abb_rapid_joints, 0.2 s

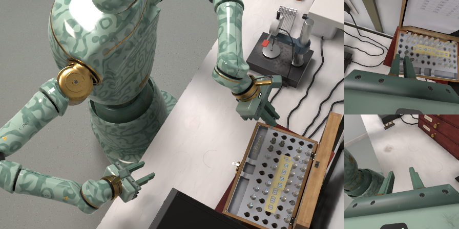R joints 74 106 -77 125 -48 55 -99, 392 -323 121, 27 77 -57, 94 -33 0, 40. L joints 133 -8 -103 57 -121 91 -136, 675 -68 289, 62 4 -78, 8 -100 0, 11. Torso joints 185. Camera 771 -576 1301, -30 34 -89, 86 50 -10
T_ROB_R: MoveAbsJ [74.2,106.2,-77.0,124.7,-48.0,55.3,-99.0], vmax, fine, tool0;
T_ROB_R: g_MoveTo 39.6;
T_ROB_L: MoveAbsJ [133.0,-8.4,-103.3,57.4,-121.5,91.5,-135.8], vmax, fine, tool0;
T_ROB_L: g_MoveTo 11.3;
Set_torso [184.6];

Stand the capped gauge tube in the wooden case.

T_ROB_R: MoveAbsJ [74.1,106.2,-77.0,124.6,-48.0,55.3,-99.0], vmax, fine, tool0;
T_ROB_L: MoveAbsJ [131.6,-8.9,-103.7,55.6,-121.7,90.3,-136.3], vmax, fine, tool0;
T_ROB_L: g_MoveTo 0.3;
